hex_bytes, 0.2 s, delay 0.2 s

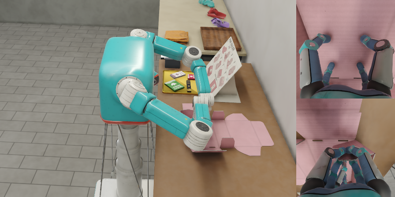R 272 1105 1274, 2 100 0, -73 1 69, 1, tips 0 -6 123, 8 0 123, 0 8 121, -9 0 122. L 315 1159 1383, -1 100 -1, 68 1 73, 84, tips 0 48 123, 49 0 123, 0 -49 123, -49 0 123. Base. Camera 1174, 1 56 83, 100 -2 0

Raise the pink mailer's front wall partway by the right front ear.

8168197F2800800800FFF80080080080080080080080080080080080080080080080080080055380080D7FF800800800800800800800800800800800800
